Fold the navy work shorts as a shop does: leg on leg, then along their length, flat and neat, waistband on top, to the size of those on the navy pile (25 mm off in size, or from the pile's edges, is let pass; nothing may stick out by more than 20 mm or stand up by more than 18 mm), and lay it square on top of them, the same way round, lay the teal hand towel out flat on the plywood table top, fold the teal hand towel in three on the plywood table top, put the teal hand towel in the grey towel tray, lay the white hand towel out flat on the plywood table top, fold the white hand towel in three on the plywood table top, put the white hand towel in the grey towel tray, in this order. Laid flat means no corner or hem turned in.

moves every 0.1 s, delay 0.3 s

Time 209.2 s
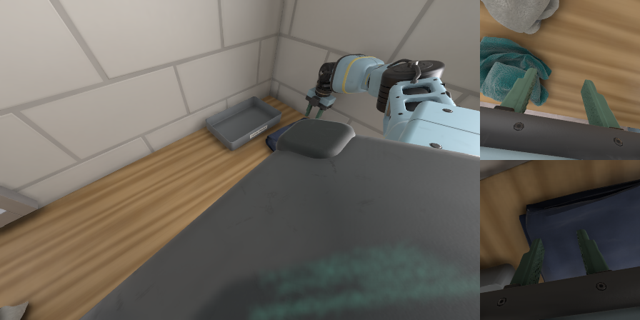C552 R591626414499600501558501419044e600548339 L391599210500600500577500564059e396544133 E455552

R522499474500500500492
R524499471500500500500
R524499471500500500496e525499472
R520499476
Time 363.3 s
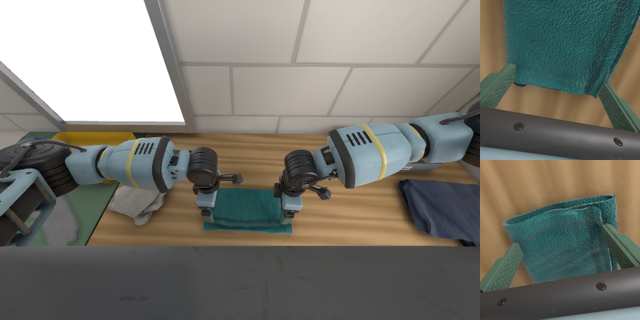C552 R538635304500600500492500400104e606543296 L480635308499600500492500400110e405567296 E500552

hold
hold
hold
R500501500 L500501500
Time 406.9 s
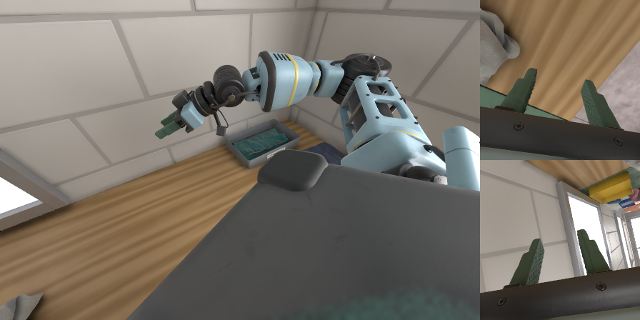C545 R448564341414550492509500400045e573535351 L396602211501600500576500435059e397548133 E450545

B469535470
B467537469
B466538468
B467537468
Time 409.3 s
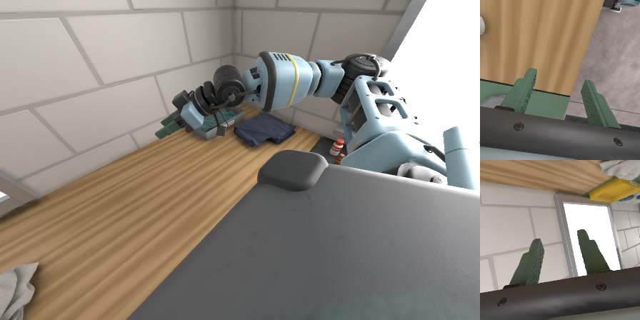C545 R449563342413550493508500400045e574535352 L396602211500600500576500435059e396548134 E450545

E634476
E643475
E640475
E623478
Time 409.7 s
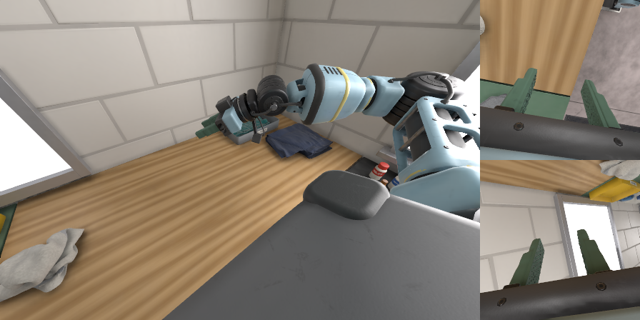C542 R482564352415550517480500402045e605536327 L395603241501600500555500416059e374549167 E466542

E595483
E559490
hold
hold
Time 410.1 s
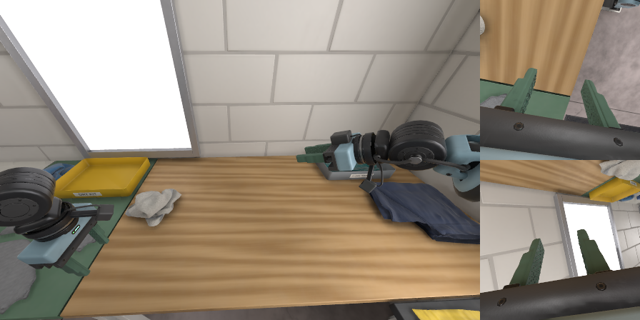C536 R554567341439550562429500430045e642538252 L420605299501600500498500400059e361551249 E500536

hold
hold
hold
hold
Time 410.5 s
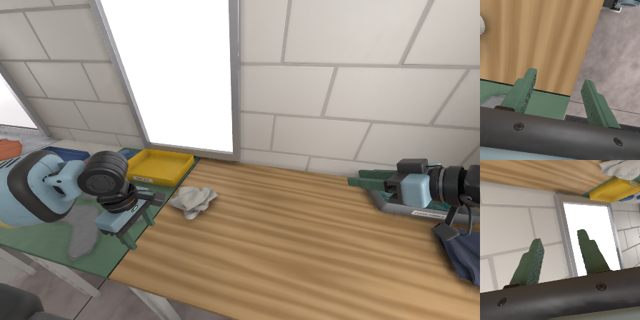C534 R575567329453550573416500445045e644539223 L436606314500600500478500402059e368552277 E512534

L501500513501504500500
L501500527501509500500
L502501540502513501500
L503501548503516501497
L503501551503517500500
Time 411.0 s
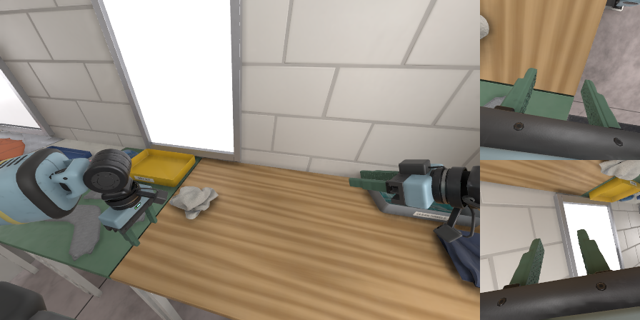C534 R576567328453550573416500446045e644539223 L436606316500600500476500403059e369552278 E512534

L502501550504517500500
L502501547504518501500e517499519
L502502544504518501500e518498519
L502502543504517500500e518500517
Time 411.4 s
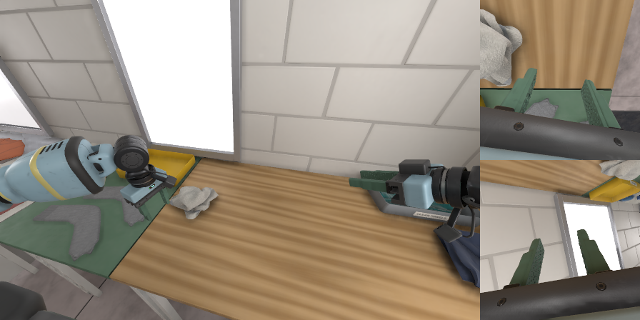C534 R576567328453550573416500446045e644539223 L437606338500600504452503412059e375553287 E512534

L502503541504517500495e518501516
L502503539504518500500
L501505535504518501500
L502503534504518501500
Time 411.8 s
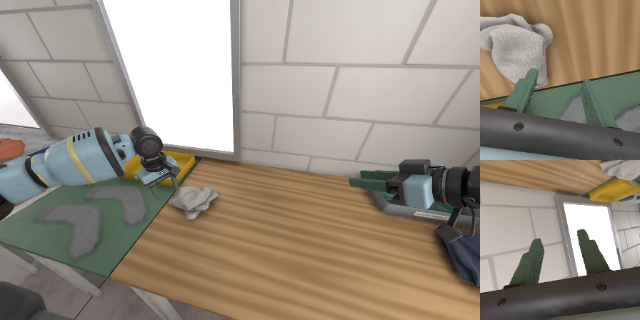C534 R576567328453550573416500446045e644539223 L438607357501600508431507428051e383553295 E512534

L501504532504518501497
L501505528503517500500
L500505526503517500500
L501505524504517501500
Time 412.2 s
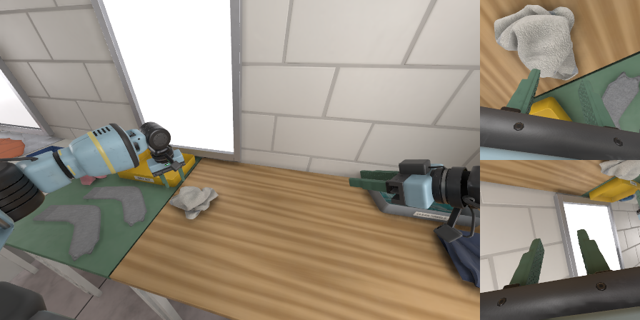C534 R576567328453550573416500446045e644539223 L439608372503599513414509449048e391554301 E512534

L501506522504518501497
L500506519504518500500
L499507517503518500500
L500509515503517501500
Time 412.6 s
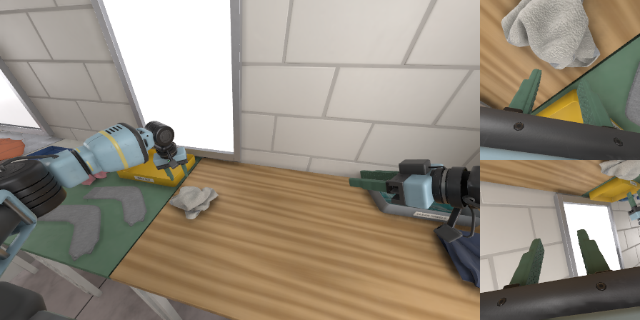C534 R576567328453550573416500446045e644539223 L439610381506599516405510470048e398556305 E512534

L500512513504517502497
L499519511505517502500
L498525509504517502500e506508501
L499523506503514501500
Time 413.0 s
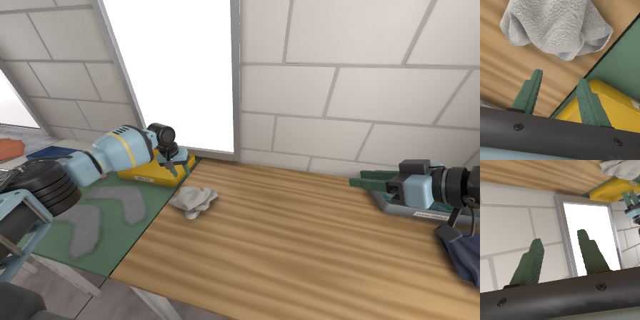C534 R576567328453550573416500446045e644539223 L439614390510598519401510499042e403558308 E512534

L500515504502509501500
L500509501501504501500
hold
hold
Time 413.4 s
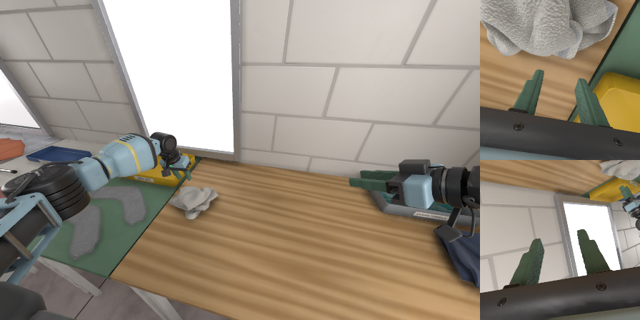C534 R576567328453550573416500446045e644539223 L438623393512597521403507522042e406561309 E512534

hold
L500500499
L500500498 B502500500
L500500496 B504501500
L500500494 B506502499
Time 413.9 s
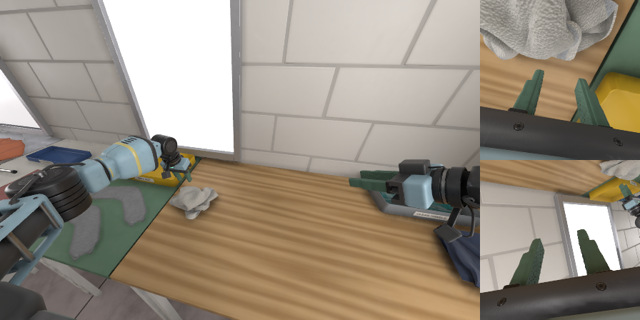C534 R576567328453550573416500446045e644539223 L438625393512597522403506524042e407562309 E512534

L499501492 B508502499
L499501490 B509503499
L499501488 B510503499
L500500487 B512503499
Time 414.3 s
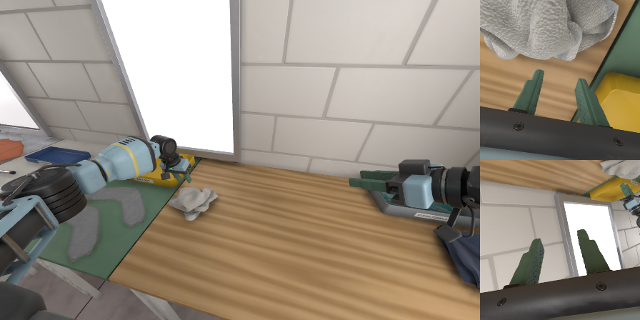C534 R576567328453550573416500446045e644539223 L438625391512597522403506524042e404562308 E512534

L499500486 B514504499
L500500485 B515504499
L499501484 B515504499
L499501483 B515504499
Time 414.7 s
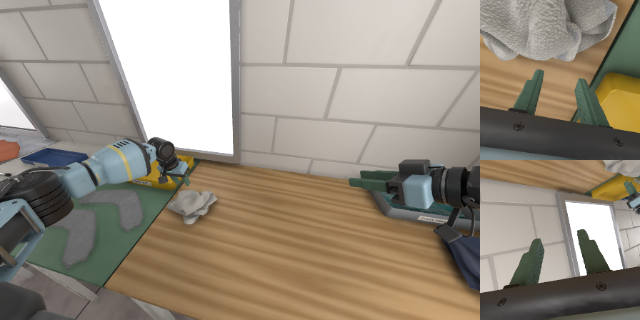C534 R576567328453550573416500446045e644539223 L438625387511597522403506524042e399562306 E512534

L500500483 B515505498
L500500484500499499500 B515505498
L499500484 B515504499
L499500484 B515504499
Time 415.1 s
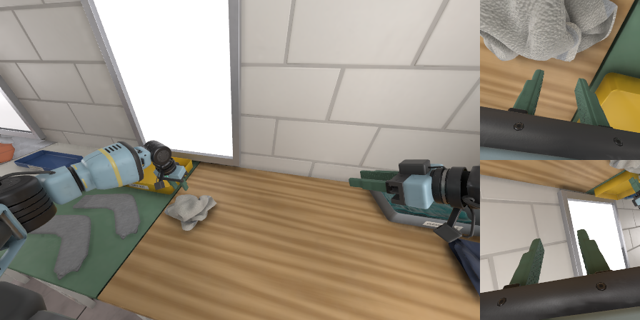C534 R576567328453550573416500446045e644539222 L438625379511597522403506524042e393562301 E512534

L500500484 B515504499
L500500486 B513504499
L500500488 B512503499
L500500488e494495496 B510503499
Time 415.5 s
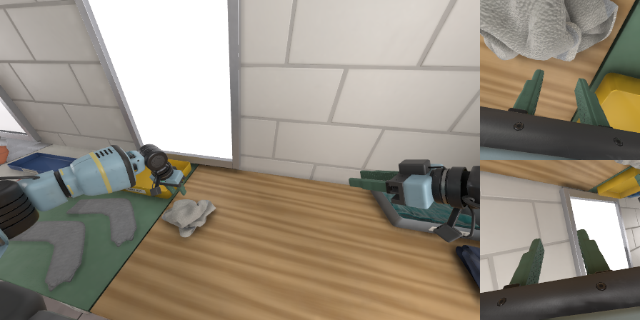C534 R576567328453550573416500446045e644539223 L438625373512597522403507523042e388562298 E512534

L500500490 B509503499
L500499492 B507502499
L499499495 B506501499
L500500497
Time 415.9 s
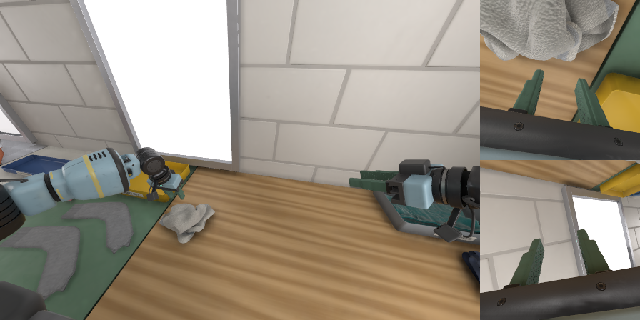C534 R576567328453550573416500446045e644539222 L438625367512597522403507523042e384561294 E512534

L501500498 B502501500
hold
hold
hold
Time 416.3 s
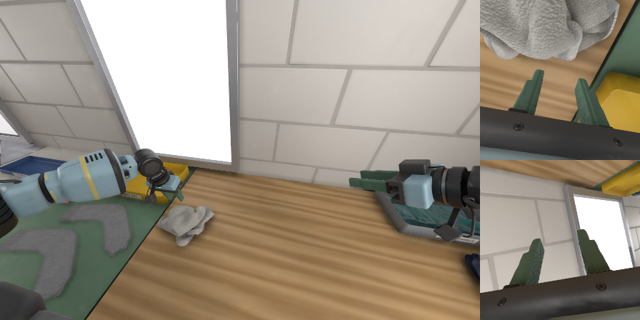C534 R576567328453550573416500446045e643539223 L437625365512597522403507523042e382560293 E512534

hold
L500505502497500501500
L499512506493500502500
L498519509490500502500
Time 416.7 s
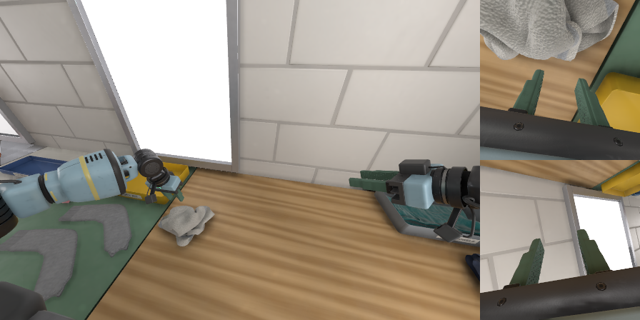C534 R576567328453550573416500446045e644539223 L437625365512597522403507523042e383560293 E512534

L497521510488500503500
L498519508489500503500
L499513506492499502500
L499506503
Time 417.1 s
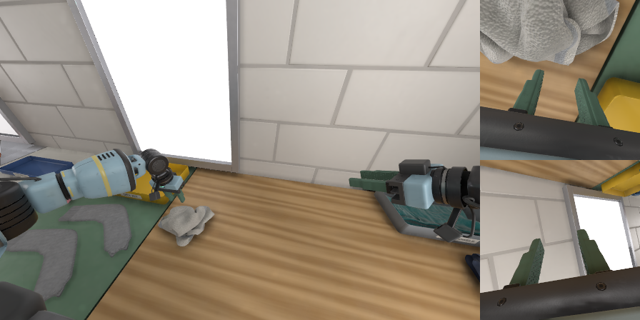C534 R576567328453550573416500446045e644539223 L437630367510599511403507522042e387562297 E512534

hold
hold
L500504500
L499509500
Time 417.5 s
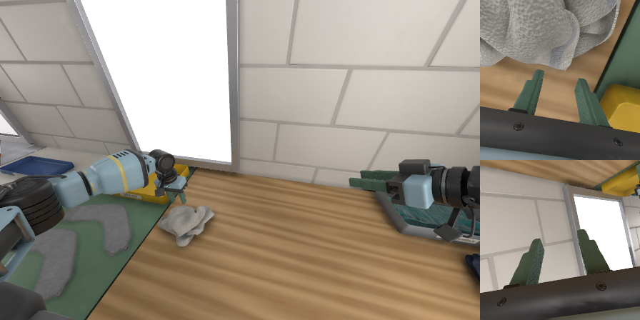C534 R576567328453550573416500446045e643539223 L436635369507600502402507521042e395565303 E512534

L498514500
L498517500
L498519499500501500500
L498518500
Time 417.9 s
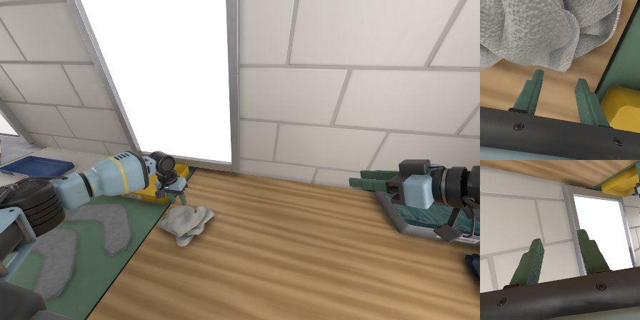C534 R576567328453550573416500446045e644539223 L436638369507600502402507521042e395565303 E512534

L499514500
L500509500
L499505500
hold
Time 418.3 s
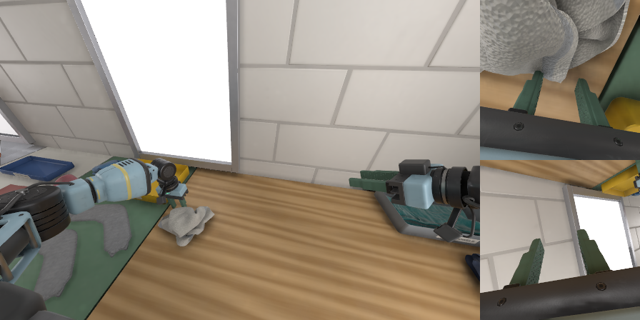C534 R576567328453550573416500446045e644539223 L435645369507600502403507521042e397569302 E512534

L500500500
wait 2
L500502500
L500503500
L501503500
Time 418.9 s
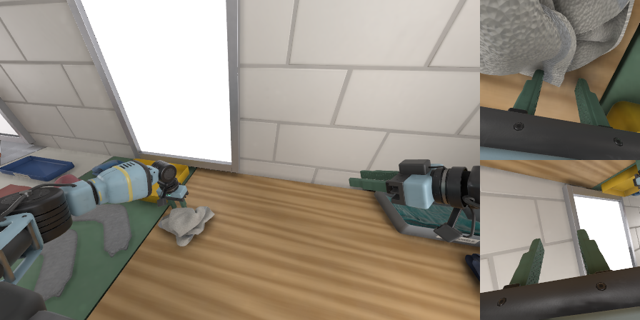C534 R576567328453550573416500446045e644539223 L435647369507600502403507521042e397570302 E512534

L501503500
L500504500
L500504500
L500503500
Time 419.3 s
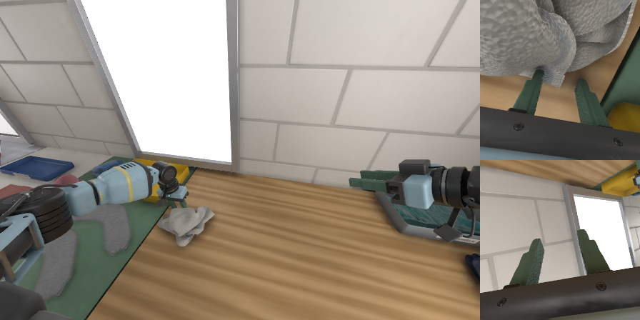C534 R576567328453550573416500446045e644539223 L435648369507600502403507521042e398571303 E512534

hold
L500503500
L500503500500500500493
hold
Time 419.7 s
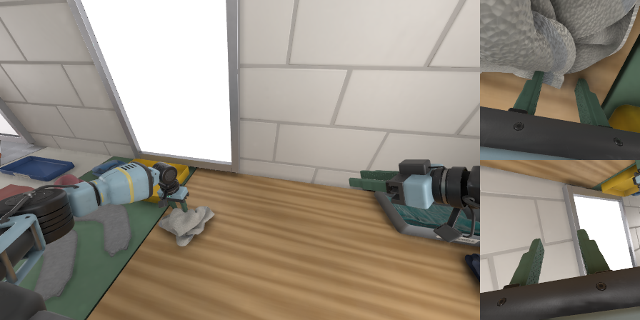C534 R576567328453550573416500446045e644539223 L435649369507600502403507521042e398571303 E512534

L501503500501500500491
L501503500
L501503500500500501496
hold
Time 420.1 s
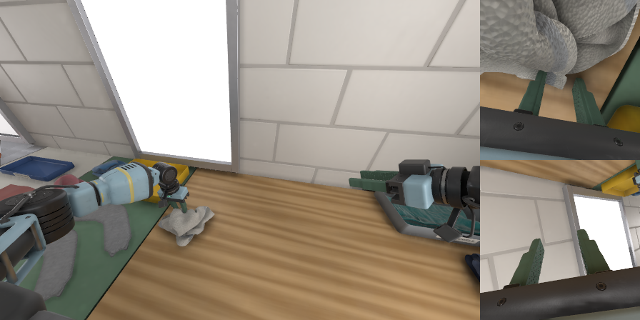C534 R576567328453550573416500446045e643539223 L436649369508600502403508522031e398571303 E512534

L501503499500500500495
L502503499
L502503499500500500495
hold
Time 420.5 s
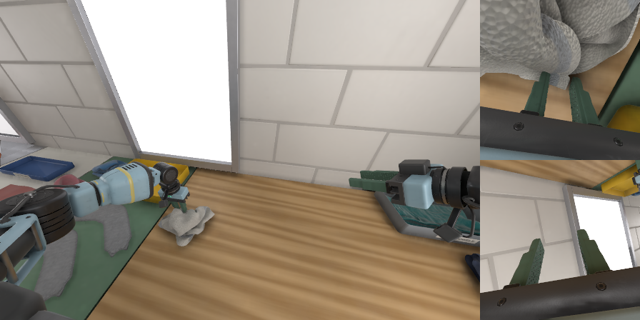C534 R576567328453550573416500446045e643539223 L436649369508600502403507522022e398571303 E512534

L502503499500500501496
hold
L502504499500500500494
L504503499500500500494
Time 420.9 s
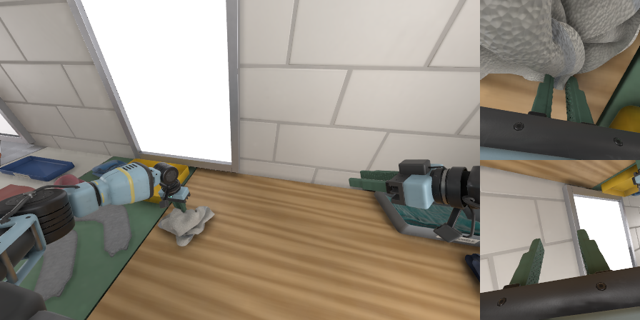C534 R576567328453550573416500446045e644539223 L437649369508600502403507522013e398571303 E512534

L504503498
L504504498
L502503499
hold
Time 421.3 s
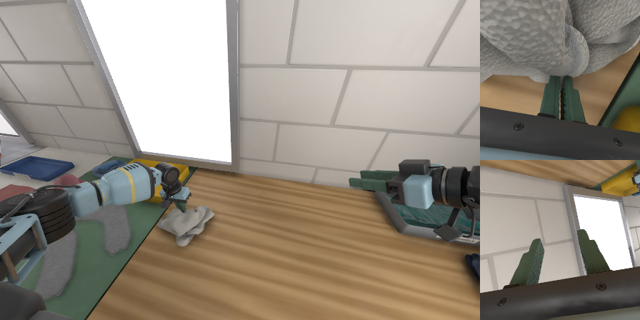C534 R576567328453550573416500446045e644539223 L438649369508600503403507521004e398571303 E512534

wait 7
L501497499500499500500
L503492498500498500500
L504486497500496500495
L505480497500495500500
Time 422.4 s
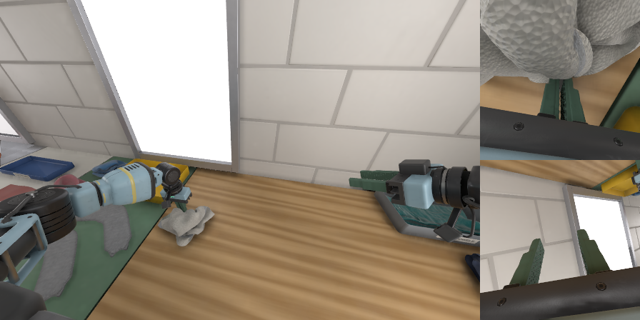C534 R576567328453550573416500446045e644539223 L439649369507600503403507521004e399571303 E512534

L505478497500495500500
L505478497500496500500
L504478496500495500500
L505479496500495500500
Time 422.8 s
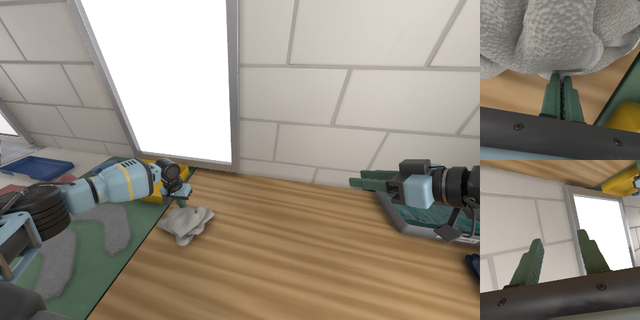C534 R576567328453550573416500446045e644539223 L441642367507600503401507516003e397569302 E512534

L504483497500496500500
L503489498
L501494500
L500498500500499500500
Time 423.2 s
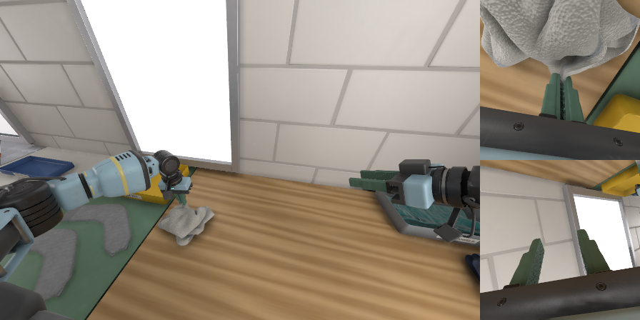C534 R576567328453550573416500446045e644539223 L443633366507600504401507509003e395565302 E512534

L500500500
hold
hold
hold
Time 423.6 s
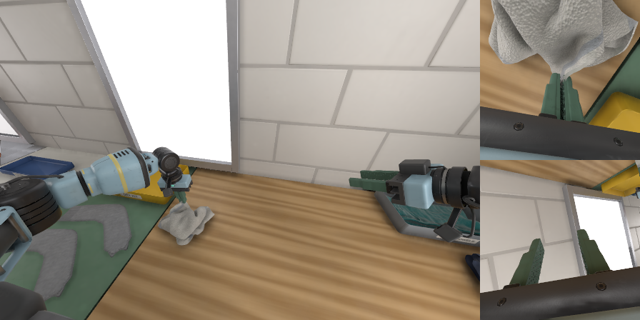C534 R576567328453550573416500446045e644539223 L443630366507600504401507507003e394564302 E512534

L500501500
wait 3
L504493500500496500500
L508484499500493500500
L512475497501490500500e500488502
L514471496502488500500e500486502
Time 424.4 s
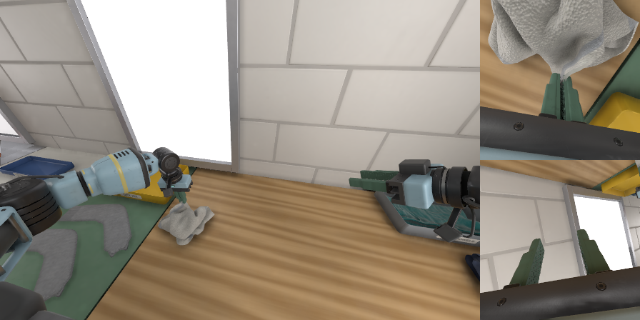C534 R576567328453550573416500446045e644539223 L443630366507600504400507507003e394564302 E512534

L516467496502487499500e501486503
L516468497502487499500
L516468497501486499500
L516467497501486499500
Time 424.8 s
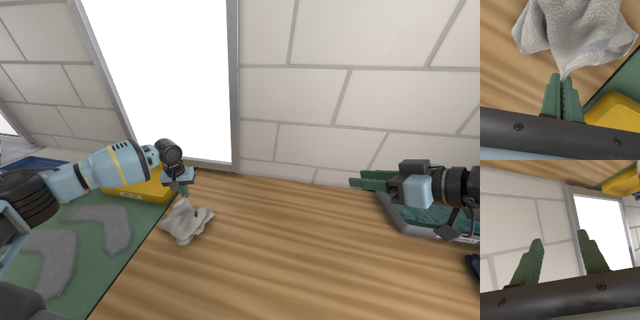C534 R576567328453550573416500446045e644539223 L448621365506600507400507494002e394560303 E512534

L516468497502487499500
L516468497502487500500
L516467497502486500500
L516467497502486499500
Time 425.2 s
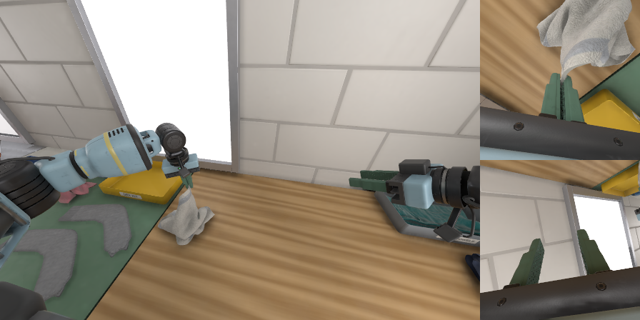C534 R576567328453550573416500446045e644539223 L456605363506599511404509472002e396555304 E512534

L516469497502487499500e510484505
L516468498502487499500
L516468498502486498500
L517468497502485496500
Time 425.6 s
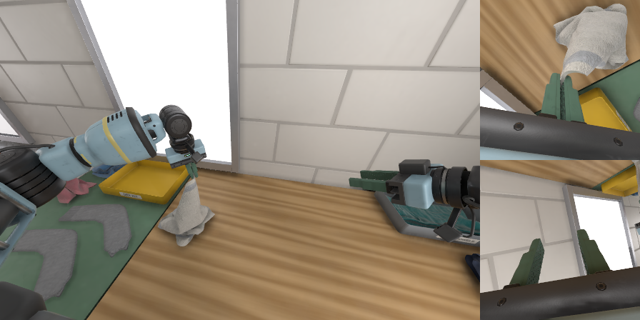C534 R576567328453550573416500446045e644539223 L463591362505599515412511454002e399550307 E512534

L518467497502485496500
L517466498502485496500
L518467499502485496500
L518467498502485496500e514483503
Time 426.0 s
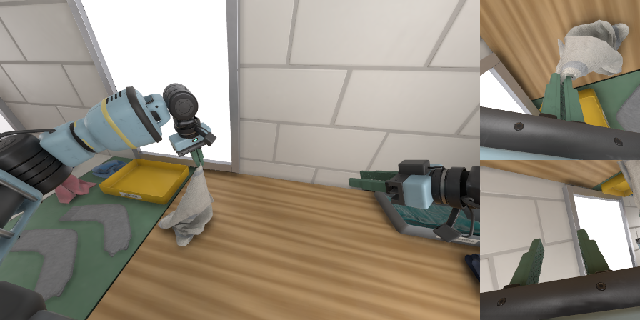C534 R576568329453550573416500446045e644539223 L470577361505598519424516437002e404544309 E512534

L518467499502485495500e514481502
L517467499502485495500
L517467499503485496500
L517468498503485496500
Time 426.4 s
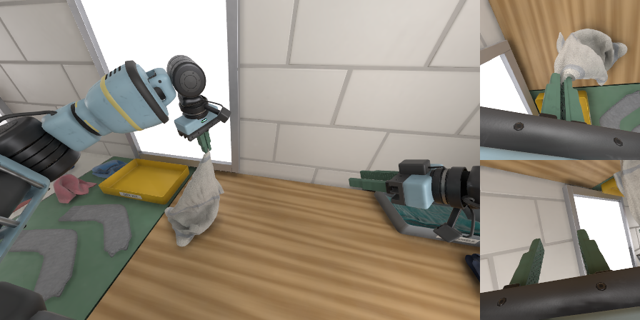C534 R576567328453550573416500446045e644539223 L477563359506597523441522423002e411537310 E512534

L517469499502485496500
L516470499502485495500e517475497
L516471499502485495500e514473494
L515471499502484494500e515477495
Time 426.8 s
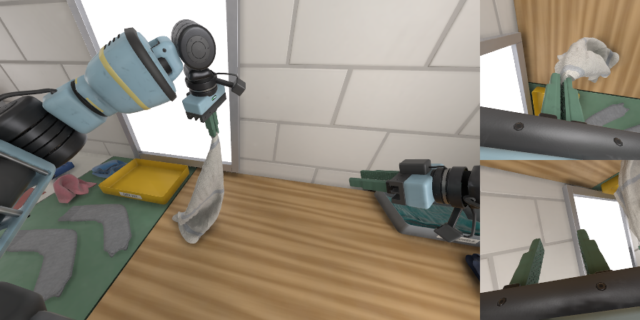C534 R576567328453550573416500446045e644539223 L485549359507596528461528412002e418529311 E512534

L515474499501484494500e518485497
L515470499502485493500e517484496
L514474499502485493500e517484496
L514472499502484493500
